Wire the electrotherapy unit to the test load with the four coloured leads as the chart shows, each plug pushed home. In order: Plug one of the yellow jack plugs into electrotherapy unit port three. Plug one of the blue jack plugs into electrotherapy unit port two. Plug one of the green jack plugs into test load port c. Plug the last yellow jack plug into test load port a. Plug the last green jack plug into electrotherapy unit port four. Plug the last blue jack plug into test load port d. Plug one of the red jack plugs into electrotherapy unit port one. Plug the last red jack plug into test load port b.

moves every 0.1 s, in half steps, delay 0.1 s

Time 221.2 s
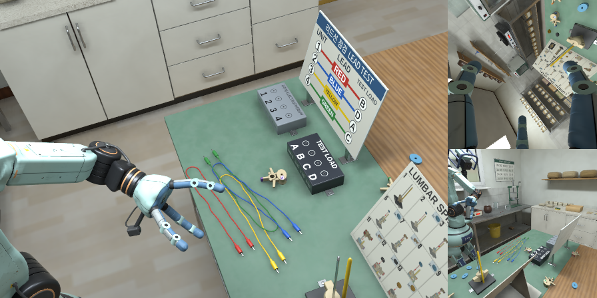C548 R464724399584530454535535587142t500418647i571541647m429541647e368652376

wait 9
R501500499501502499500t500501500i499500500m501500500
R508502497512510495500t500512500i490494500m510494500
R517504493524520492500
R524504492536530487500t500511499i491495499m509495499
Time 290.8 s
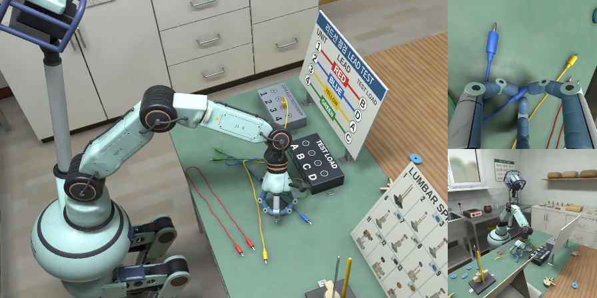C548 R508831473495586449409475466017t500484632i515508633m486509633e432742505

R499512499499502501500t500504500i495498500m504496500
R499510499t500504500i500500499
R499502499t500502499i494497496m503496497
R498494496t500508494i485492488m511491490
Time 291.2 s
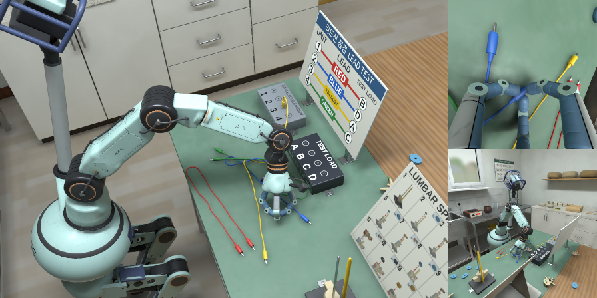C548 R508831473495586449409475467012t500487633i513507633m489508633e432742505

R500482497t500513488i478488480m518487481
R500474500t500512491i482490485m516490485
R499472501t500510492i485492488m515491487
R500474500i486492489
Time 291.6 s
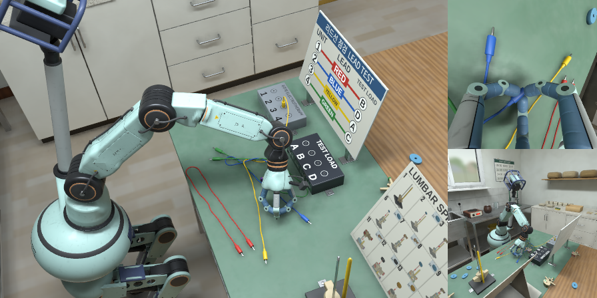C548 R508827472494586449409475467009t500487632i510506632m489507632e431741505

R500482500
hold
hold
hold
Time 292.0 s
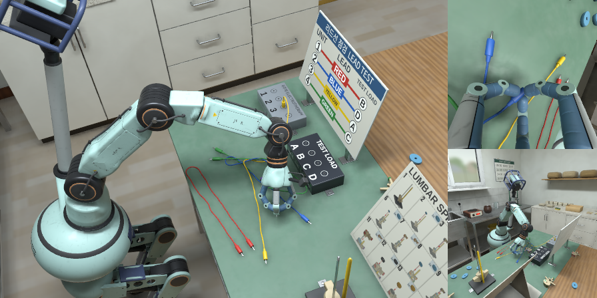C548 R508824472494586449409475467009t500487632i511506632m489507632e430740505

Ri507504506
Ri498499503
Ri493497501m515491487
Ri492497501m512489488
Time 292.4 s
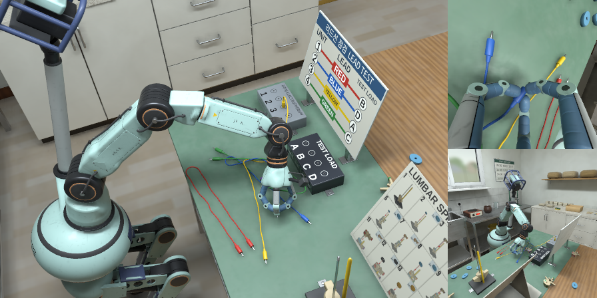C548 R508824472494586449409474467010t500488631i513506635m491509632e430740505

Ri491498501m512488488
Ri490499501
hold
hold
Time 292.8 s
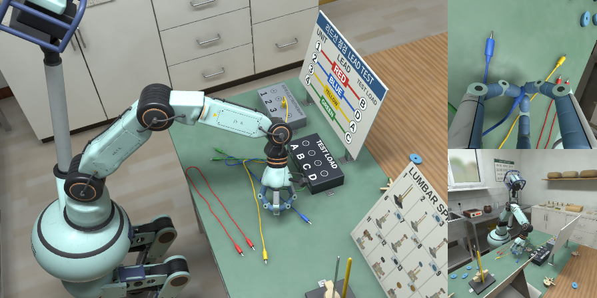C548 R507824472494586449409474467009t500488631i511506639m491510632e430740505

hold
hold
hold
hold
